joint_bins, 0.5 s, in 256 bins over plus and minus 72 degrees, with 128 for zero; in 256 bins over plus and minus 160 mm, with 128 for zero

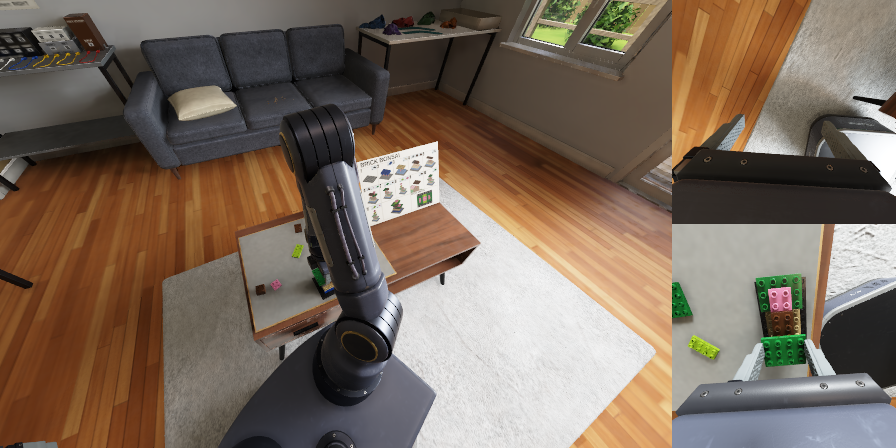R joints -12 33 -42 133 12 13 75, 298 -305 539, 0 -1 -100, -94 35 0, 56. L joints 27 29 -5 97 -21 46 -17, 421 437 597, 0 0 -100, 0 -100 0, 110. Torso joints 227. Base. Head -49 50. Camera 23 -57 1244, 42 -48 -77, -75 -66 0

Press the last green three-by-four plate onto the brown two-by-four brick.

129 129 129 128 128 127 127 109 128 128 128 128 128 128 128 255 128 128 128 128 128 128
